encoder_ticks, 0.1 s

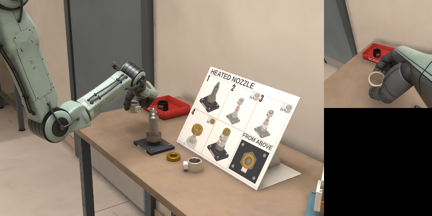R joints 0 9 100 27 -67 16, 652 138 951, 5 57 -82, 100 -8 0, 38, tips 19 27 148, 31 84 150, 8 85 150, -13 51 68. Torso joints 735. Camera -535 -1095 1561, 69 63 -34, 67 -74 -1
2048,2152,3181,2350,1291,2224,38,19,27,148,31,84,150,8,85,150,-13,51,68,735

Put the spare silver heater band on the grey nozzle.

2033,2117,3249,2256,1298,2349,24,22,55,140,29,70,146,7,70,145,-13,51,68,735
